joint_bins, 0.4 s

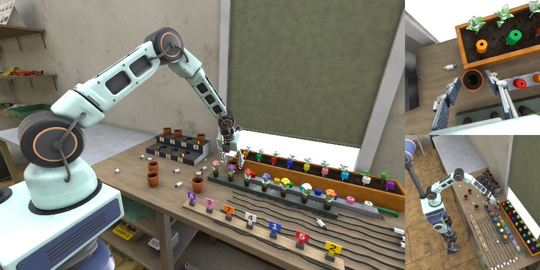R joints 16 52 -7 90 45 20 -59, 662 -192 58, 42 1 -91, 1 -100 0, 70. Torso joints 442. Base. Camera -146 -483 516, 81 47 -35, 50 -87 -1

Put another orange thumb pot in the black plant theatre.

128 128 128 128 128 128 128 89 128 128 128 128
